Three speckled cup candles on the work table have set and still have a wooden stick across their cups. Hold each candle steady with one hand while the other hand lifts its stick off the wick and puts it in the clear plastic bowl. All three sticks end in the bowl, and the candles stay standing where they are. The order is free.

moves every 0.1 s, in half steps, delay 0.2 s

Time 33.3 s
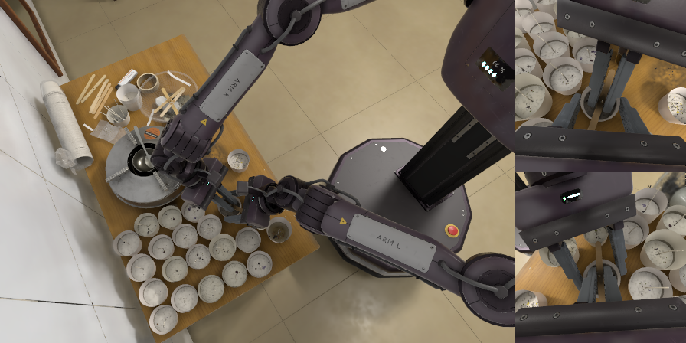C567 R486705307553581475457500410009e515605360 L484708308434574511517500599057e587630255

hold
R504494502
R504490502
R503482500
R503474500
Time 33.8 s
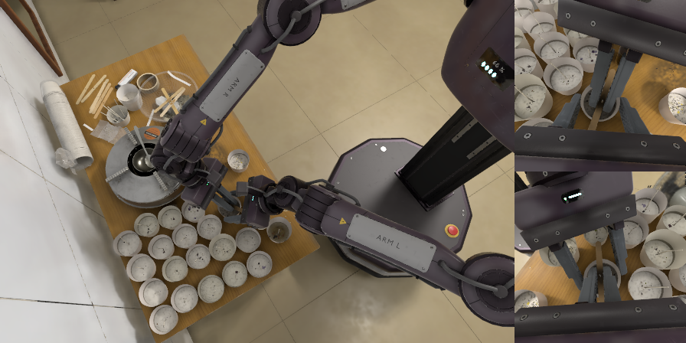C567 R486705307553581475457500410009e515605360 L484708308434574511517500599057e587630255

R504472502
R504472502
R506482500
R503490500
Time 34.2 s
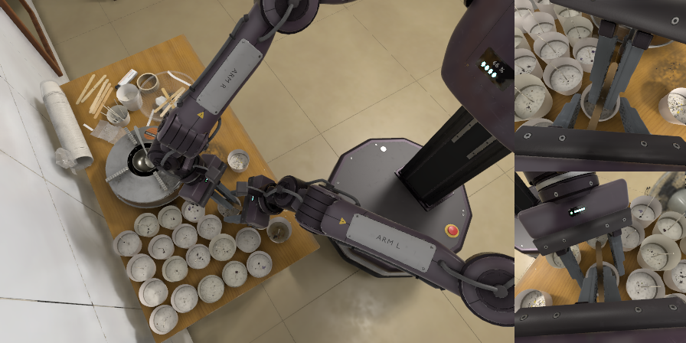C567 R486700307553581475457500410009e514601362 L484708308434574511517500599057e587630255

hold
R503496500
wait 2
L503498500500500500507
hold
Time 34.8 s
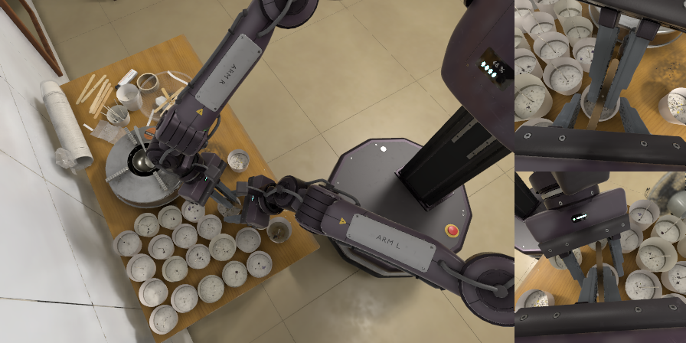C567 R486698307553581475457500410009e514599362 L484708308434574511517500599057e587630255

hold
hold
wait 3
R503492500 L504494499
R500486503 L509488498
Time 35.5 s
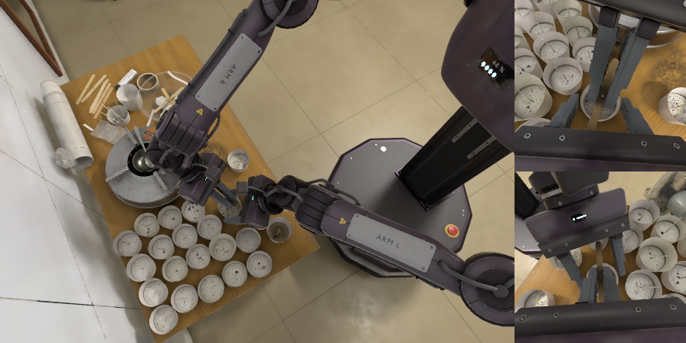C567 R486698307553581475457500410009e514599362 L484708308434574511517500599064e587630255

R494470511501504501500 L517474495
R488458519501510501500 L526462496
R480456532500520500500 L530448494
R475464547501530499500 L531442496
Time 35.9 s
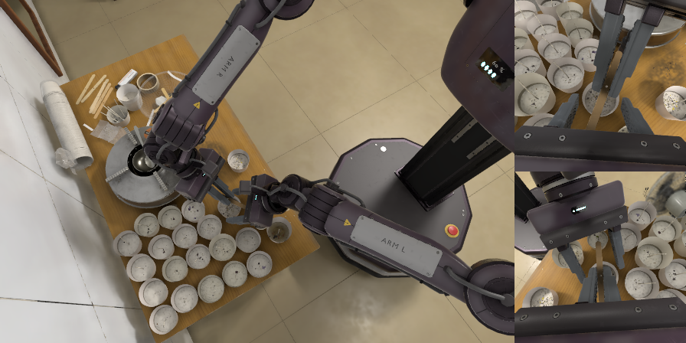C567 R484694309552581474455500411009e513596364 L486704307434574511517500599064e588629252

R472470555503536500500 L526452496
R470474557503538500500 L519466497500500500506
R469478558503536500500e501502569 L513474496
R467484559503536500500e505506565 L511476498
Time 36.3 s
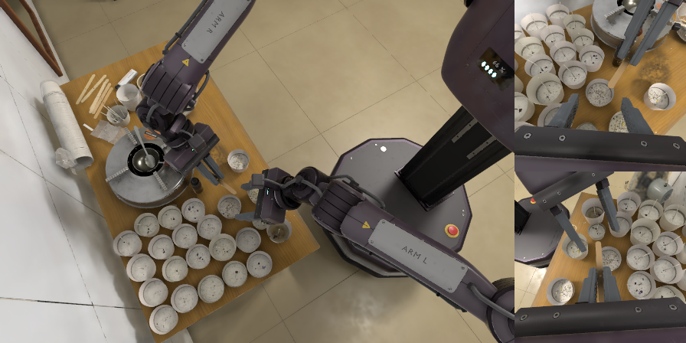C567 R478687319544582464435501424009e510590378 L492694306434574511517500599064e592626245

R469492561503538500500e510506564 L511478498
R466494561501538501500 L511476498
R466498563503538503500 L511478498
R467500562504538502500 L511480498
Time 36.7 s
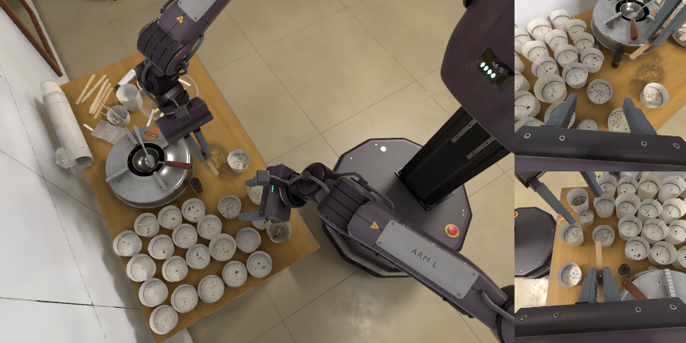C567 R470684332533583454416502445009e511589395 L494689306434574511517500599070e593625242

R467498562503536500500 L511478498
R466498563501536501500 L511478498
R466498563501538501500 L511478498
R466496563501538501500 L511478498
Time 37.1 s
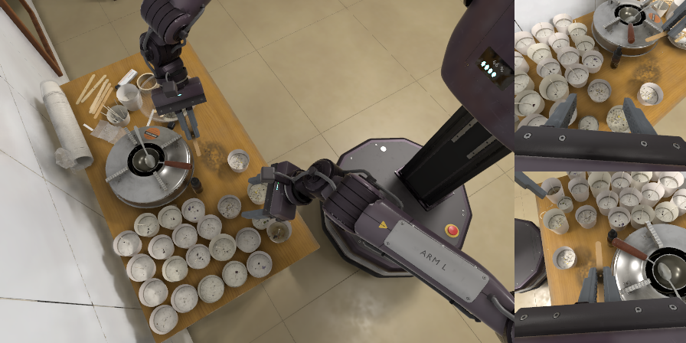C567 R462684346518584449404503471009e515591409 L496684306434574511517500599070e594624240

R466498566503538503500 L513478496e504502496
R467500565504538502500 L511478498
R467504562503538500500 L511478498
R466508563501538501500 L511478498
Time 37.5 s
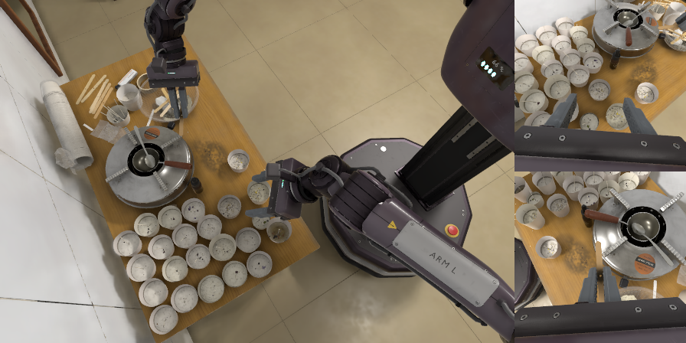C567 R454685360502585447400502500009e520592420 L499680305434574511517500599070e595623238

R467518562503538503500 L511480498
R469526561504538502500 L511480498
R469530558503536500500 L509484498
R472532555501534501500 L504490499
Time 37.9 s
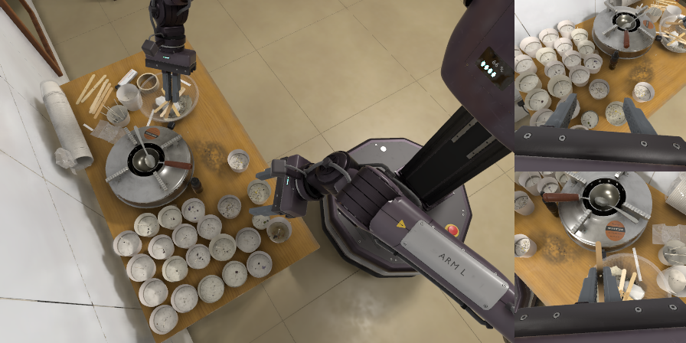C567 R446688374486586451404501528009e524594426 L501675305434574511517500599070e596622237

R478540541503528503500
R484548528503520503500 L503498500
R492548512501510501500
R499544501
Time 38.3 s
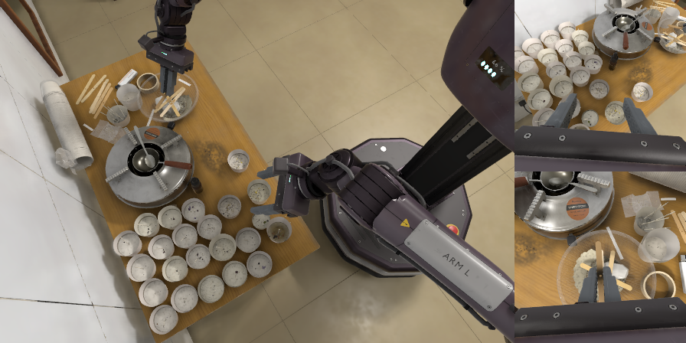C567 R439697385475586457413500550009e525598427 L501674305434574511517500599070e596622237

R502528496 L503498500
R503514497
R503504500
hold
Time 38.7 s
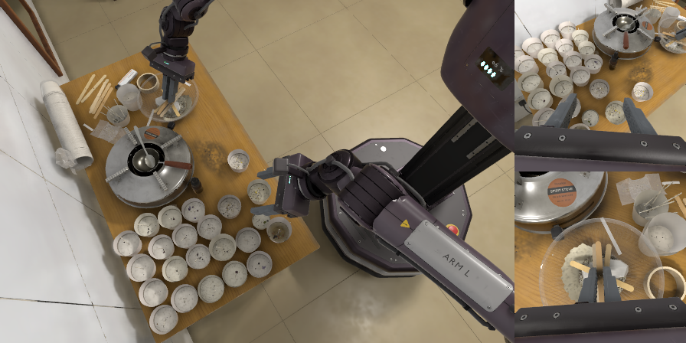C567 R438705385473587457415499552009e523603423 L501674305434574511517500599070e596622237

R503496500
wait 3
R503498500500500500512
hold
hold
R501496499
hold
